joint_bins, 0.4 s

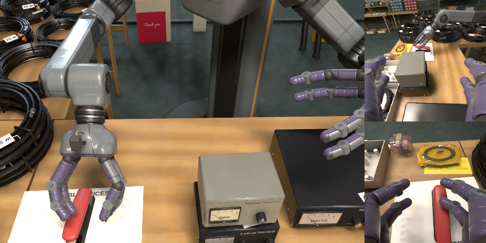R joints 69 -11 -57 39 -130 49 -91, 821 304 102, 53 49 -69, 68 -74 0, 59, tips 22 -39 176, 22 39 176, -22 39 176, -22 -39 175. L joints -31 41 74 117 118 -89 39, 436 555 277, 70 -61 -37, -68 -73 -9, 151, tips 22 88 176, 22 -88 176, -22 -88 176, -22 88 176. Torso joints 524. Camera 966 713 721, -52 -50 -69, -69 72 0

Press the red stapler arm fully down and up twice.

130 134 127 141 128 136 135 144 128 115 128 128 141 128 128 141 128 128 114 128 128 128 128 128 128 128 128 255 128 128 128 128 128 128 128 128 128 128 128 128 128
